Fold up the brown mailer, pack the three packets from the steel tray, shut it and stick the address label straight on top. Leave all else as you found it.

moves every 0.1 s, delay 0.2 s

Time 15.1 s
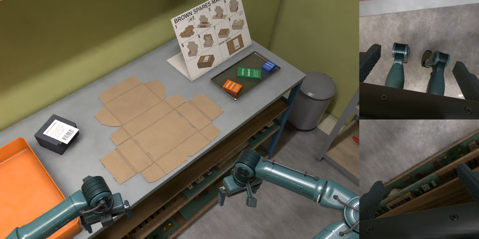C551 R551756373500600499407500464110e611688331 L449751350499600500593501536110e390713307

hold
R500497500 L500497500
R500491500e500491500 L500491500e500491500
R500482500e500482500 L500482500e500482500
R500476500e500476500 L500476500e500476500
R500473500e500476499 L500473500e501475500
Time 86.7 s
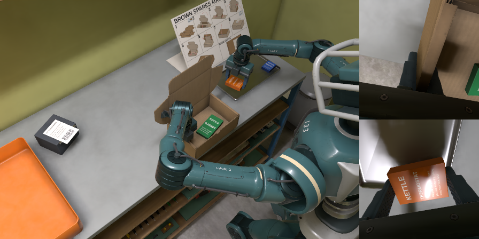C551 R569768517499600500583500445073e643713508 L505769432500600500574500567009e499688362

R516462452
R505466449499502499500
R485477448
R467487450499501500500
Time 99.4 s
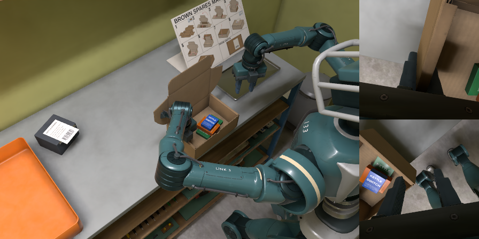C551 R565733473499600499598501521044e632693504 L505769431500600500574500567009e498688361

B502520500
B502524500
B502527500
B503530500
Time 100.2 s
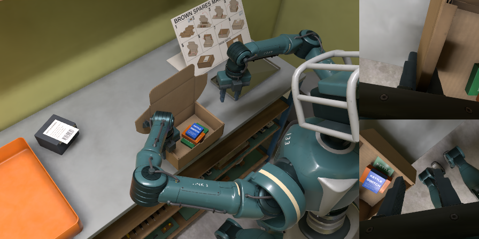C551 R549733461499600499598501521044e617693493 L488769420500600500574500567009e483688351

B504539499
B504540499
B503540500
B503540500
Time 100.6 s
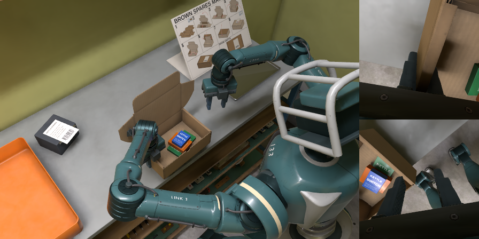C551 R536733452499600499598501521044e604693484 L475769411501600500574500567009e470688342

B503539500
B504538500
B503536500
B503534500
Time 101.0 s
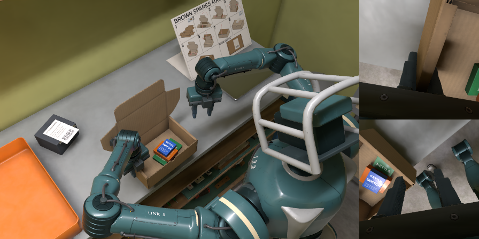C551 R523733442499600499598501521044e591693474 L462769401501600500574500567009e457688332

B503531500
B503529500
B502526500
B502522500
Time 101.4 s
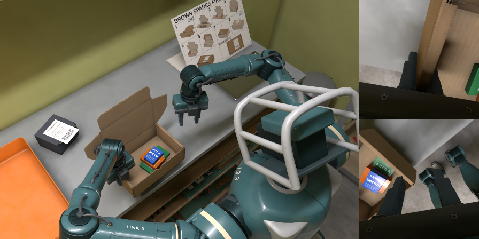C551 R511733434499600499598501521044e579693466 L450769393501600500574500567009e445688323

B502518500
B501514500
B501510500
B500506500
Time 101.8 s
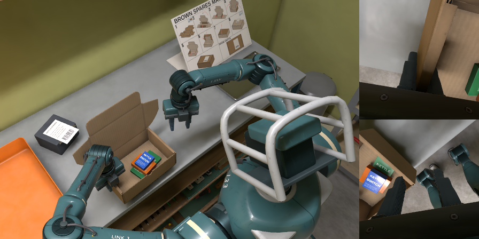C551 R504733429499600499598501521044e571693461 L443769388501600500574500567009e437688318

hold
hold
hold
hold
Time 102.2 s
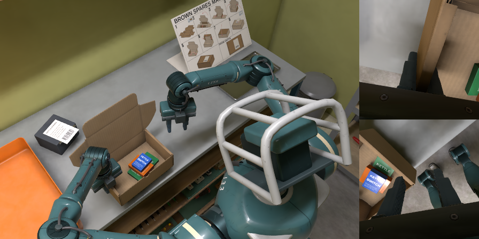C551 R502733427499600499598501521044e569693459 L441769386501600500574500567009e435688316

hold
R504500515502490502500 L506502519
R508499531505479504500 L513505540501501499500
R511499542506473505500 L519508555500502499500
R511499543507472506500 L519509559501502500500e514507561
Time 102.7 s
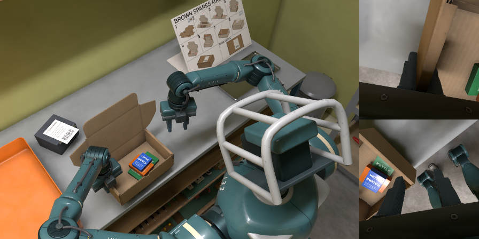C551 R503733429499600500597501526044e570693459 L442769389501600500574499567009e435688319

R511499543507471506500 L519512559e518511559
R511499544508470506500 L517514554502501500500e520514553
R511499545508470506500 L512517536
R511499544507471505500 L505517517501501500521
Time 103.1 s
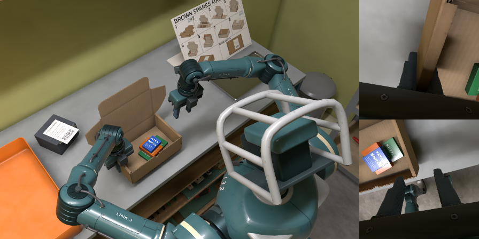C551 R507733447489599506578505562044e583695463 L449773412500600499575500566009e440691343

R511499541507472505500 L501512504
R509498536506475505500
R506499523504485503500
R502500509502494501500
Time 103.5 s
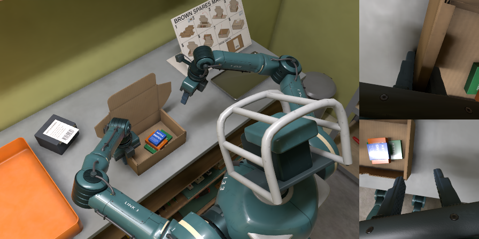C551 R512732464479597508546503589044e596698465 L453780422500600499576500565020e445696353

hold
hold
hold
hold
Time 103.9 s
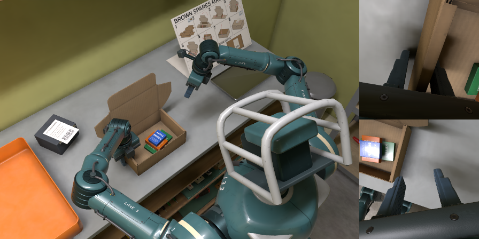C551 R513732470475596508533501594044e599699465 L453780422500600500576500565030e444696353

R491492501499491505500 L499479500
R482484502499482511500 L499457499501501500514
R478480503499477514500 L496442495505508500500e493470477
R478480502499476514500 L492441489510516499500e488472463
R478481502498476514500 L486447485516525499500
